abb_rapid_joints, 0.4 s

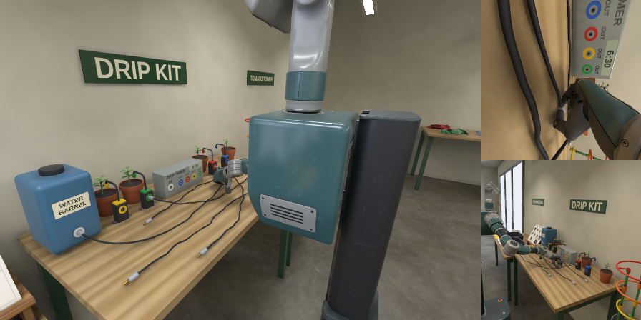R joints 20 61 -39 91 5 -49 18, 567 -477 2, 17 -70 -69, 97 24 0, 2, tips 18 35 106, 19 60 108, 7 44 68, -10 39 60, -21 39 55. Torso joints 743. Base. Camera -75 457 513, 48 -82 -31, -86 -51 2
MoveAbsJ [20.4,61.1,-38.8,90.9,5.0,-48.6,17.7], vmax, fine, tool0;
g_MoveTo 2.3;
Set_thumb [17.6,34.6,105.7];
Set_index [18.6,60.2,107.6];
Set_middle [6.6,43.6,67.8];
Set_ring [-9.6,39.4,60.5];
Set_little [-20.9,39.5,54.8];
Set_torso [742.8];
Set_base [0.0,0.0,0.0];

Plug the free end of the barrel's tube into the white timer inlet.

MoveAbsJ [19.8,64.9,-39.0,94.3,7.2,-45.7,15.5], vmax, fine, tool0;
g_MoveTo 0.6;
Set_thumb [19.5,53.0,94.4];
Set_index [22.1,40.7,95.2];
Set_middle [6.6,43.6,64.3];
Set_ring [-9.5,40.4,57.0];
Set_little [-21.0,40.5,52.4];
